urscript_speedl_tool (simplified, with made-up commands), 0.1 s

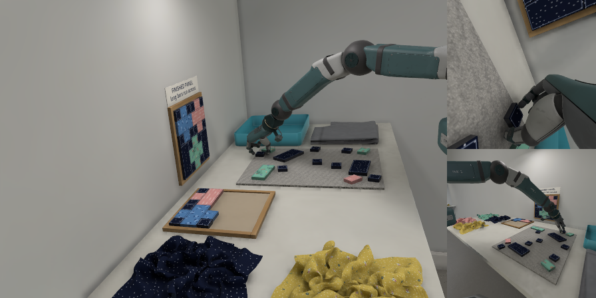R 96 494 1459, 14 89 43, -95 0 31, 27, tips 15 18 125, 15 76 125, 6 44 74. Base. Camera 518, -3 30 95, 99 10 0

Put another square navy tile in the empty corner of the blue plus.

speedl(in_tool([0.000, 0.000, 0.000, 0.00, 0.00, 0.00]), a=5)
rq_move(198)
set_thumb([-0.002, 0.062, 0.000])
set_index([0.000, -0.051, 0.000])
set_middle([0.000, 0.000, 0.000])
set_base([0.000, 0.000, 0.00])
